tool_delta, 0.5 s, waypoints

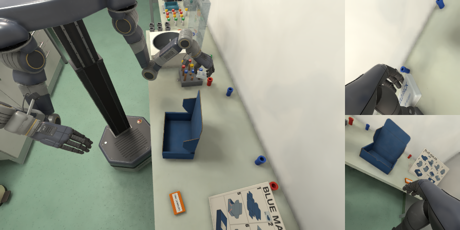R -377 584 275, 9 100 -1, 99 -9 -10, 96, tips 15 -12 123, 21 106 124, 4 106 125, -12 107 122, -28 104 102. L 169 643 728, 3 98 21, -96 -3 26, 51, tips 16 -9 124, 21 -76 126, 4 -73 125, -12 -67 121, -27 -69 109. Base. Camera 838, 0 82 57, 100 0 0

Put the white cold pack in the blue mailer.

R500500500500500500499t500500500i500500500m500500500l500500500 L580616488514498566485t502473496i499519496m501508498r500500500l500500500 B500500500
